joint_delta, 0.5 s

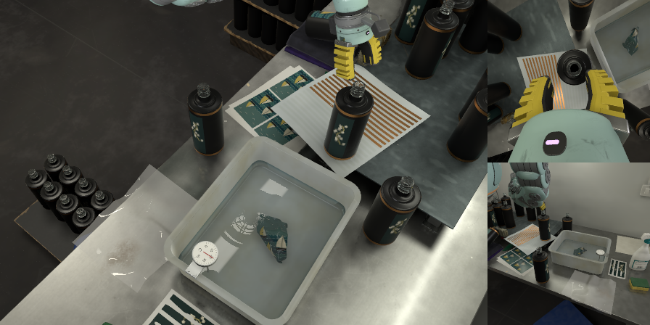R joints -57 12 -29 17 114 32 43, 344 448 331, 37 21 -91, 49 -87 0, 49. Torso joints 808. Camera 1008 114 1023, -55 8 -83, 13 99 0

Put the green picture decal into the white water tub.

R543494517483539476521499
